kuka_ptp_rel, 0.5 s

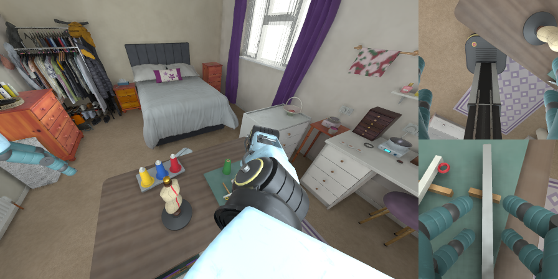R joints 38 74 -125 110 22 -81 -78, 69 -506 51, -23 -73 -64, -95 30 0, 26, tips 19 -21 131, 19 21 131, -19 21 131, -19 -21 131. L joints 128 6 -100 72 -53 97 -25, 452 -14 547, 0 0 -100, 0 -100 0, 112, tips 19 66 131, 19 -66 131, -19 -66 131, -19 66 131. Torso joints 931. Base. Head -60 39. Camera 108 -64 772, 38 -67 -64, -87 -50 1

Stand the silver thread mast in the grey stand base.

R: PTP_REL {A1 -0.52, A2 -1.26, A3 0.25, A4 -1.54, A5 0.46, A6 0.55, A7 0.22}
R: GRIP(26.2)
R: SET_middle({middle_x 0.0, middle_y -7.9, middle_z -0.1})
R: SET_ring({ring_x 0.0, ring_y 7.9, ring_z 0.0})
L: PTP_REL {A1 -0.02, A2 -0.03, A3 -0.01, A4 -0.05, A5 -0.01, A6 0.01, A7 -0.02}
